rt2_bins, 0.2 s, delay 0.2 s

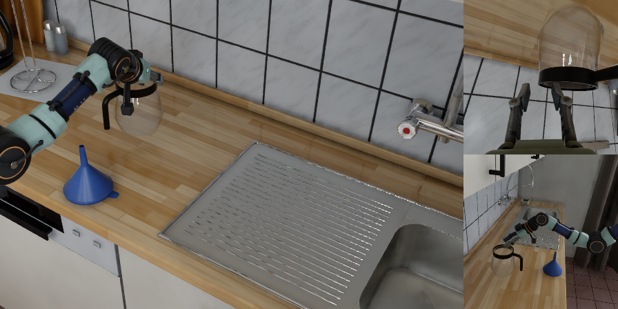R 700 -11 156, 75 18 -64, -34 93 -14, 40. Base. Camera -257 -828 886, 68 40 -61, 53 -85 3

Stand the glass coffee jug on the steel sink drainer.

0 133 130 120 128 128 128 149 128 128 128
